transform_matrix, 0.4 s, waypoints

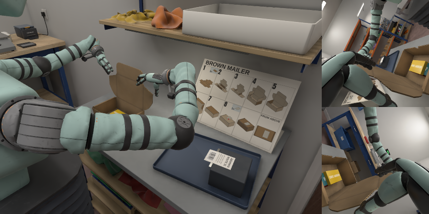R 548 -86 1000, 15 54 -83, -33 82 47, 81, tips 12 -8 104, 18 86 105, 4 87 105. L 576 200 999, 9 -55 -83, 43 77 -47, 81, tips 13 9 104, 18 -87 105, 4 -87 105. Base. Camera -60 -647 1415, 66 53 -52, 62 -78 -1
right matrix: -0.930 -0.334 0.151 0.548 -0.205 0.816 0.541 -0.086 -0.304 0.472 -0.827 1.000; gripper: 0.081; thumb: 0.012 -0.008 0.104; index: 0.018 0.086 0.105; middle: 0.004 0.087 0.105
left matrix: -0.897 0.434 0.087 0.576 0.319 0.770 -0.552 0.200 -0.307 -0.467 -0.829 0.999; gripper: 0.081; thumb: 0.013 0.009 0.104; index: 0.018 -0.087 0.105; middle: 0.004 -0.087 0.105
base: 0.000 0.000 0.000

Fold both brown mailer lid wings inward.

right matrix: -0.930 -0.334 0.152 0.559 -0.205 0.817 0.539 -0.089 -0.304 0.471 -0.828 1.000; gripper: 0.080; thumb: 0.013 -0.009 0.104; index: 0.018 0.087 0.105; middle: 0.004 0.088 0.105
left matrix: -0.898 0.430 0.098 0.575 0.311 0.776 -0.549 0.200 -0.312 -0.463 -0.830 0.999; index: 0.018 -0.088 0.105; middle: 0.004 -0.088 0.105
